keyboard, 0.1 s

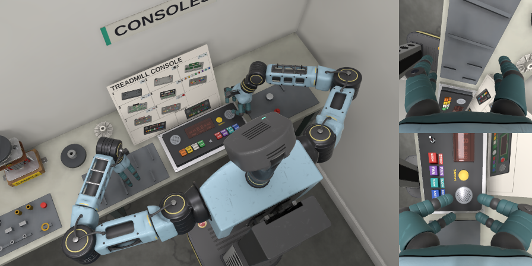R 135 1343 673, -35 92 -17, -45 0 89, 35, tips 19 -26 111, 19 25 111, -19 25 111, -19 -25 110. L -289 1304 398, 0 100 0, -68 0 73, 112, tips 19 66 131, 19 -66 131, -19 -66 131, -19 66 131. Base. Camera 1435, 0 92 38, 100 0 0

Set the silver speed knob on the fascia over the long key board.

R> d25 w14 z2
